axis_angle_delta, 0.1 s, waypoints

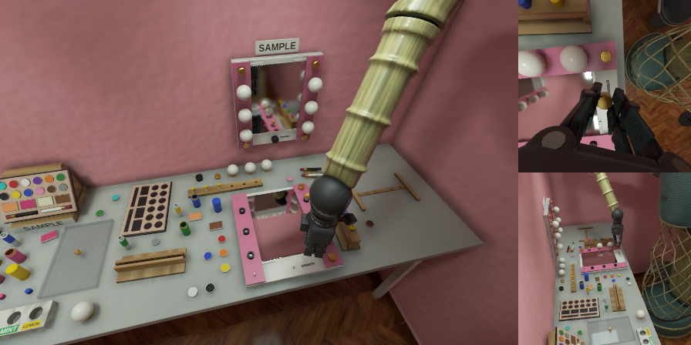R 467 -154 918, -1 -1 -100, -79 61 0, 21. Camera 255 126 1541, 62 -32 -72, -46 -89 0

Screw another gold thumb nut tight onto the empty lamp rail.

position: 1.9 8.0 0.0; rotation: 0.02 -0.02 1.00 17.6; gripper: 0.0
